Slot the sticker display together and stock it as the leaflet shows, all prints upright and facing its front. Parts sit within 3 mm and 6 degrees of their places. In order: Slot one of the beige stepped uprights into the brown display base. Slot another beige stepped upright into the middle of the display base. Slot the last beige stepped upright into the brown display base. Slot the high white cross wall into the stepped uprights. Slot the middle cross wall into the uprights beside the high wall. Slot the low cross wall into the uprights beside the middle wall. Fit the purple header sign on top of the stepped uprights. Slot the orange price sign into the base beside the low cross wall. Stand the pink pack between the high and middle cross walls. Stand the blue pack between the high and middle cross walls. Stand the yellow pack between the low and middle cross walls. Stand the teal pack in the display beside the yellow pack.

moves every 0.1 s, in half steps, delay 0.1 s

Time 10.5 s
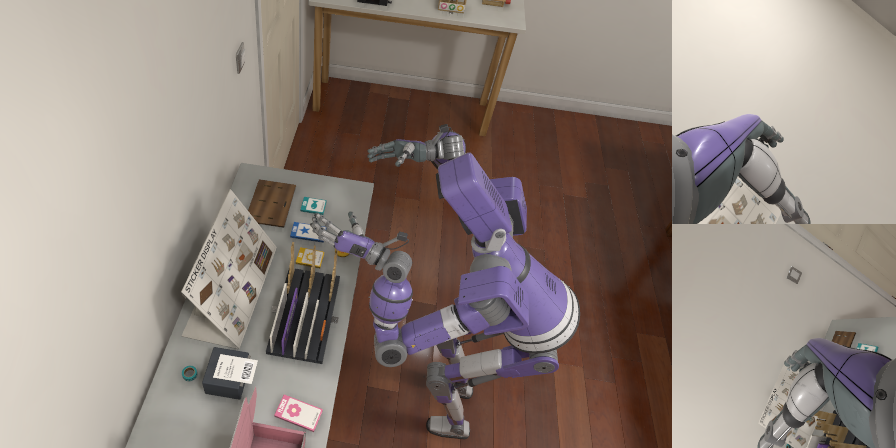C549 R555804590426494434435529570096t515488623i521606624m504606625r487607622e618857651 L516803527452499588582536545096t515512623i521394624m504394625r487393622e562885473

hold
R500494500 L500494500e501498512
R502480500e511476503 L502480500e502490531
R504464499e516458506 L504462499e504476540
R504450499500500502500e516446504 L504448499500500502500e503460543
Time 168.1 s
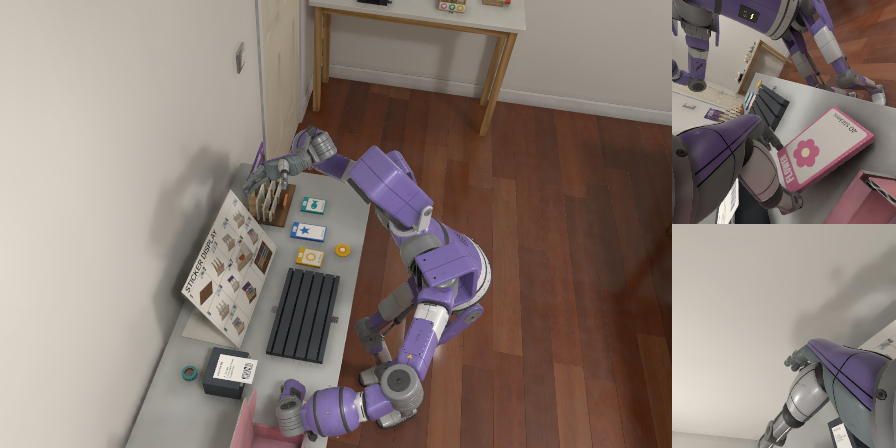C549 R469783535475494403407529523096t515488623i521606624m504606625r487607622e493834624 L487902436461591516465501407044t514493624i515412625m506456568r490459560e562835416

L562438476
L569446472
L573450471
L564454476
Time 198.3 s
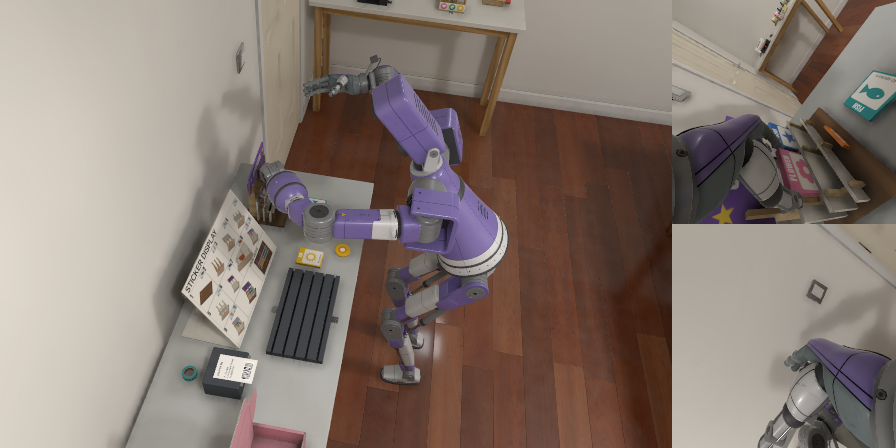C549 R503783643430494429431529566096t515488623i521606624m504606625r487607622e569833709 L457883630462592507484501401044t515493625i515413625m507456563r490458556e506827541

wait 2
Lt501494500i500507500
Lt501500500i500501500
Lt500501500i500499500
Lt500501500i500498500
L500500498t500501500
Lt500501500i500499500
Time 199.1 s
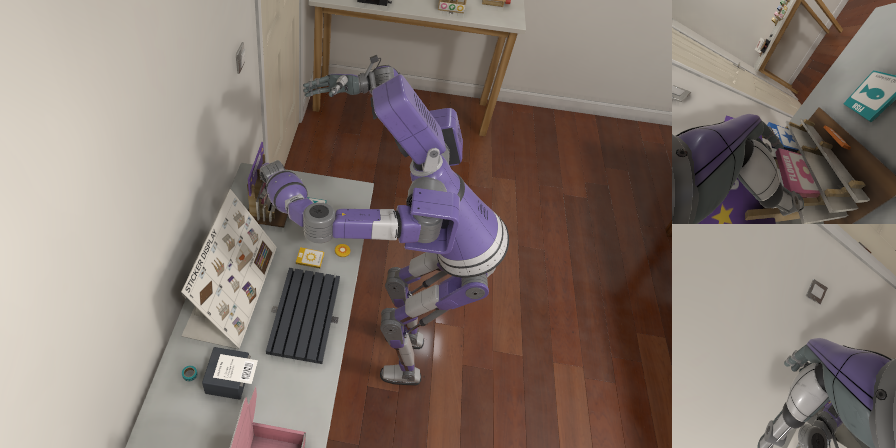C549 R503783643430494429431529566096t515488623i521606624m504606625r487607622e569833709 L457883630462592507484501401047t515495625i515411625m507456563r490458556e506827541

hold
hold
L504488499
L512468499
L516456498
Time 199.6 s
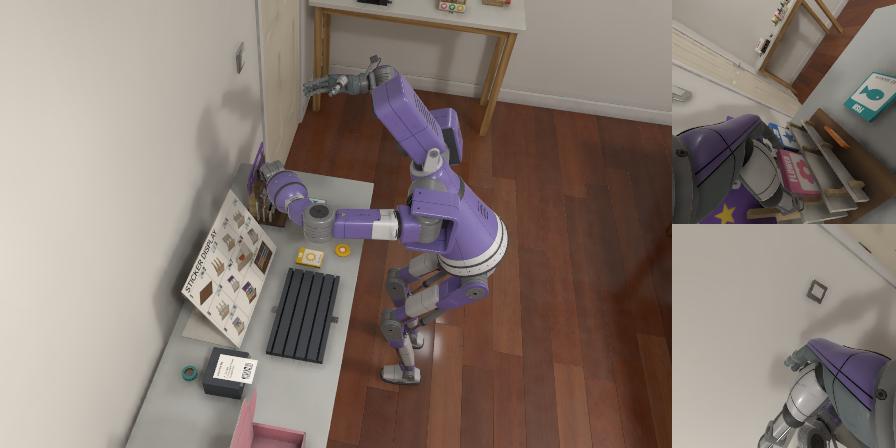C549 R503784643430494429431529566096t515488623i521606624m504606625r487607622e569833709 L457881630462592507484501401048t515495625i515410625m507456563r490458556e506827541

L516456498m500500502r500501501e500466492
L510466498m500501506r500501505
L504480499t500501500m500500506r500501505
Lm500500506r500501506
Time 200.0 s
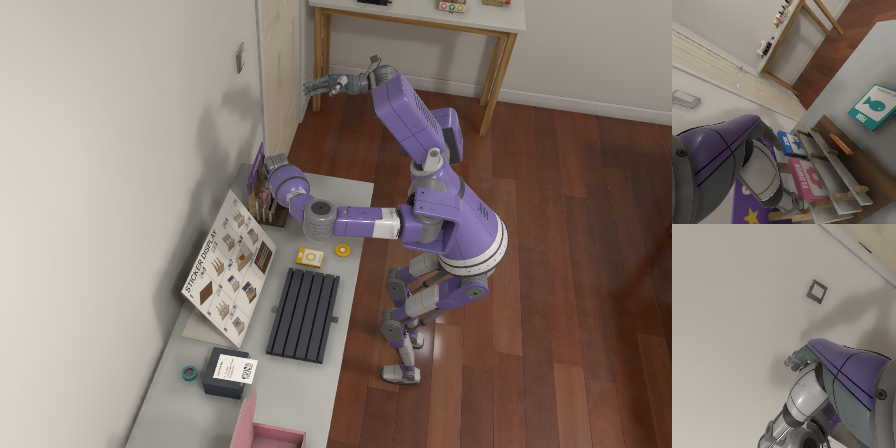C549 R503783643430494429431529566096t515488623i521606624m504606625r487607622e569833709 L460873629462592507484501401047t515495625i515410625m507457567r490459560e506820538

Lm500500505r500501505
Lm500500504
Lm500500503r500500502
hold
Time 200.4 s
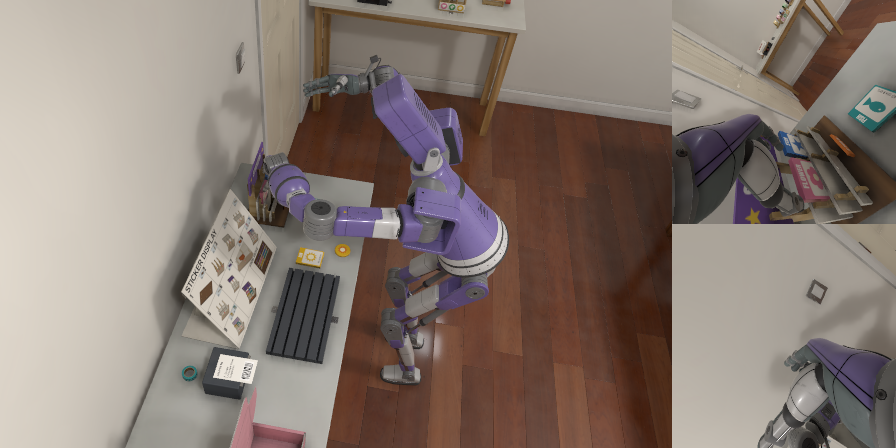C549 R503783643430494429431529566096t515488623i521606624m504606625r487607622e569833709 L460873630462592507484501401048t515496625i515410625m507456573r490460565e506820538

L509508487t500506500i500495500
L524522463t500507500i500494500
L537534441502502500500
L545542427502502501500
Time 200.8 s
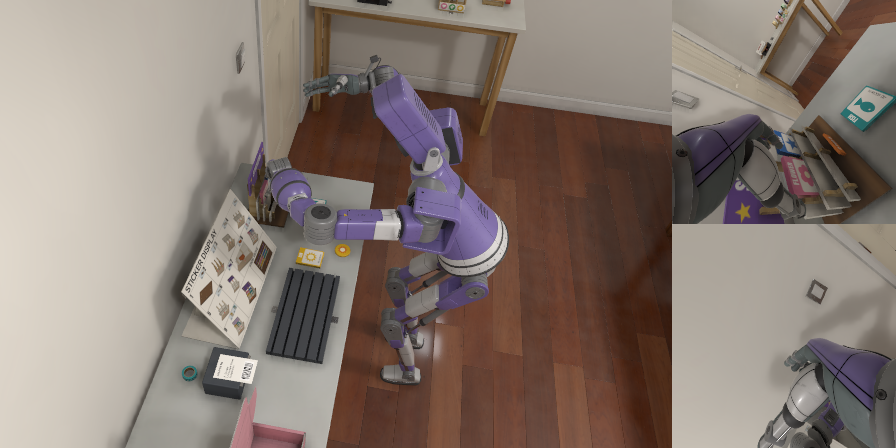C549 R503783643430494429431529566096t515488623i521606624m504606625r487607622e569833709 L463876625462592507484501401056t515502625i515405625m507456574r490460566e507821534

L550548419500502502500e519506413
L550546421e524506416
L550546421500504500500e527512421
L550548419e533516419
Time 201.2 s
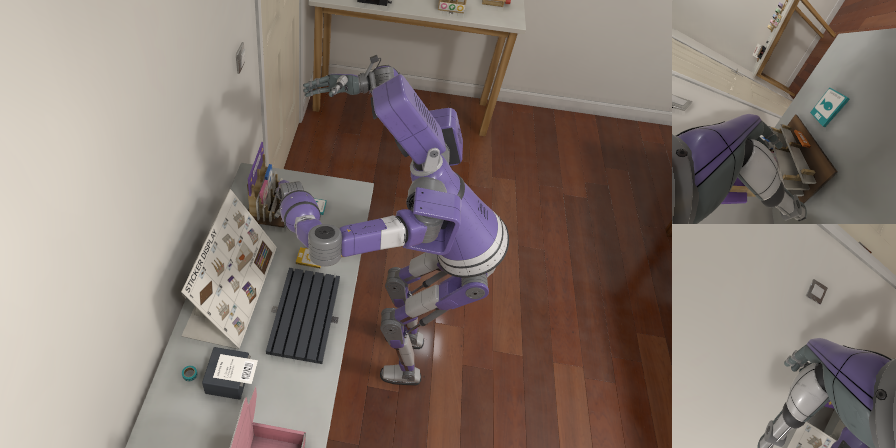C549 R503784643430494429431529566096t515488623i521606624m504606625r487607622e569833709 L474885609461592508483501401058t515503625i515404625m507456574r490460566e511822517

L550548419500502502500e538516422
L552550419500502502500
L550546421
L548548422500502500500
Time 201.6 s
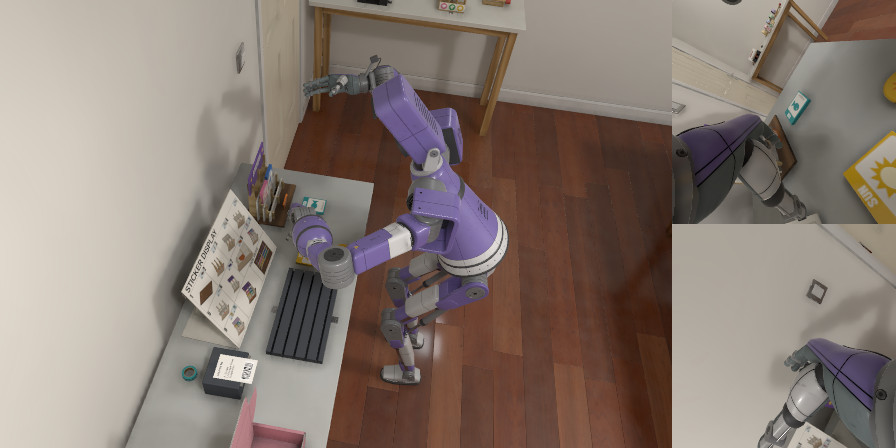C549 R503783643430494429431529566096t515488623i521606624m504606625r487607622e569833709 L484895592460591510481502402058t515503625i515404625m507456574r490460566e519826500

L546544429
L537534441500502500500
L525524461
L512512481
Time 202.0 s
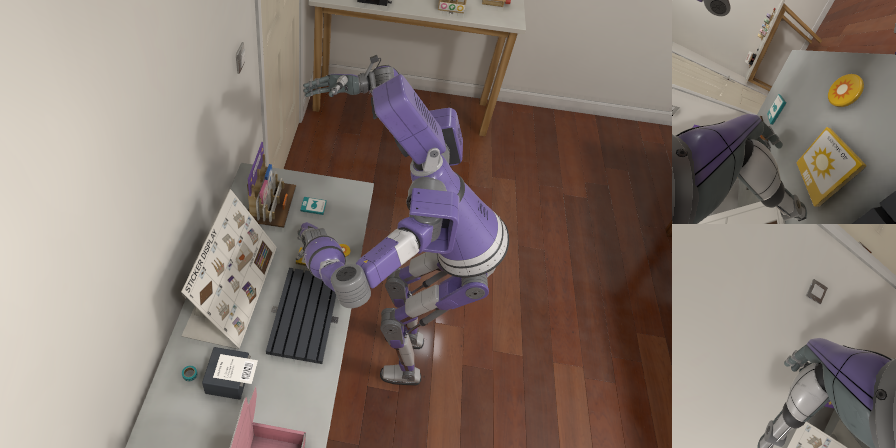C549 R503783643430494429431529566096t515488623i521606624m504606625r487607622e569833709 L493903578459591510480502402058t515503625i515404625m507456574r490460566e529830488

hold
hold
hold
L493518498
L489536497499500502500
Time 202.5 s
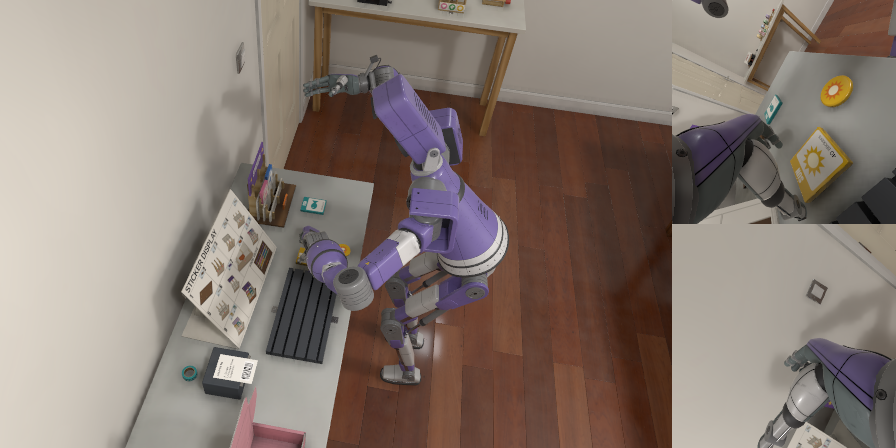C549 R503783643430494429431529566096t515488623i521606624m504606625r487607622e569833709 L494904577459591510480502402058t515503625i515404625m507456574r490460566e531830486

L487544499
L488538501t500498500i500504500
L492522502t500496500
L496510501
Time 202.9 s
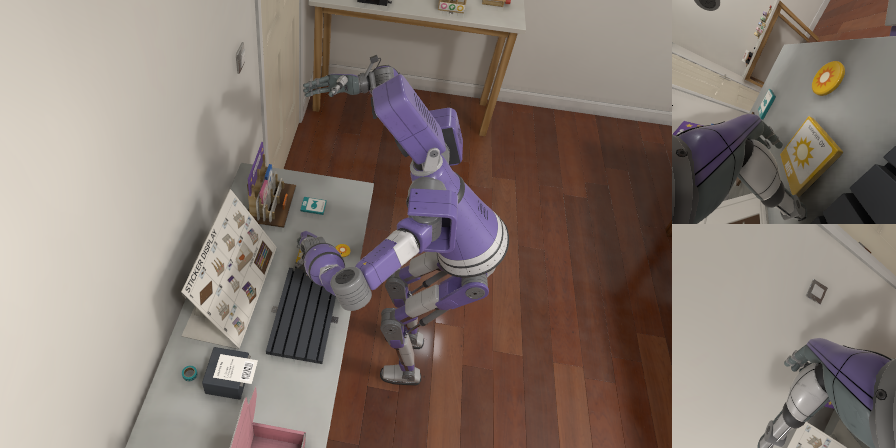C549 R503783643430494429431529566096t515488623i521606624m504606625r487607622e569833709 L491912577459591510480501402057t515503625i515405625m507456574r490460566e529834488

Li500504500m500500499
L500502500t501497500m500500498r500500498
Lt501497500i500504500m500500497
Lt501496500i500503500r500500498
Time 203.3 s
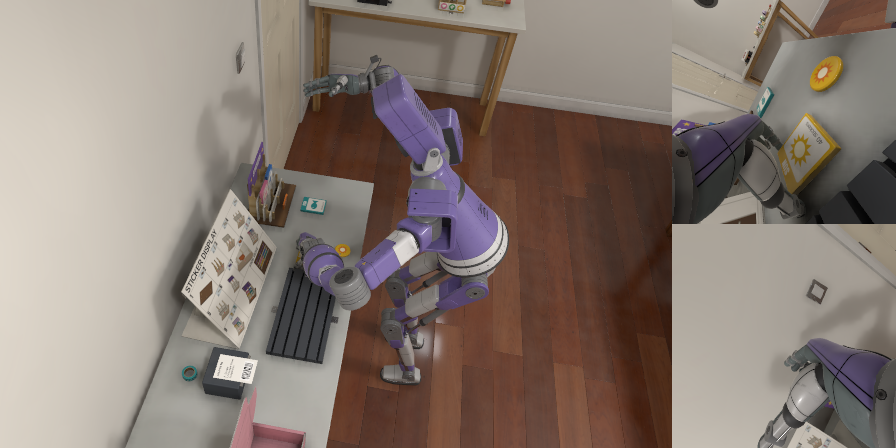C549 R503783643430494429431529566096t515488623i521606624m504606625r487607622e569833709 L491913577458590509480501402052t514500624i515410625m507456573r490460565e529834489

Lt501495500i500503500r500500498
Li500503500m500500499
Lt501495500i500504500
hold
